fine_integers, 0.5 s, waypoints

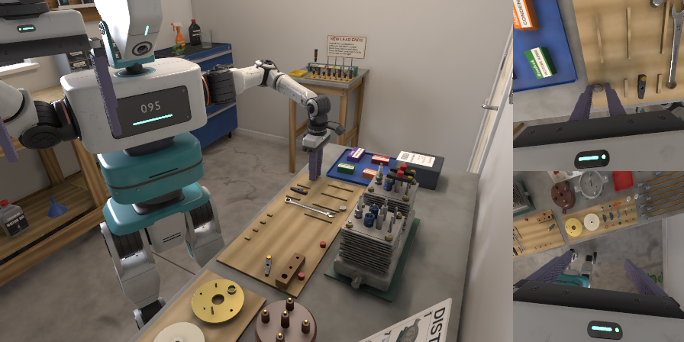R 420 -200 461, 0 0 -100, 0 -100 0, 128. L 189 518 28, 0 0 -100, 41 -91 0, 31. Base. Camera 953 -205 652, -73 46 -50, 55 83 -5
41992,-19979,46095,-31407,17,-27,12800,18921,51804,2760,30728,6507,-29,3112,0,0,0

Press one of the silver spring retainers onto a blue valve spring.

42007,-19995,46067,-31404,16,-22,12800,18900,51828,2266,30743,6511,-24,12,-4,0,0
